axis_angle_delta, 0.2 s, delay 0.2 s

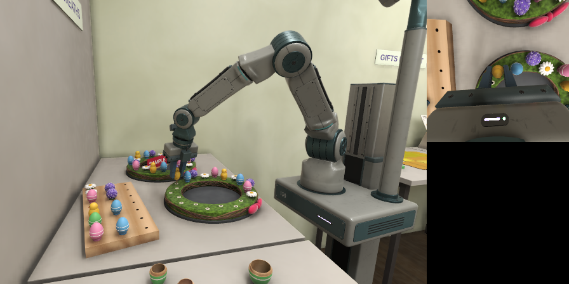R 554 -188 73, 8 -30 -95, -97 -26 0, 24. Base. Camera 753 641 358, -37 -91 -19, -93 37 3

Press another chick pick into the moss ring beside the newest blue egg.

position: 0.0 -0.1 -1.0; gripper: 1.2
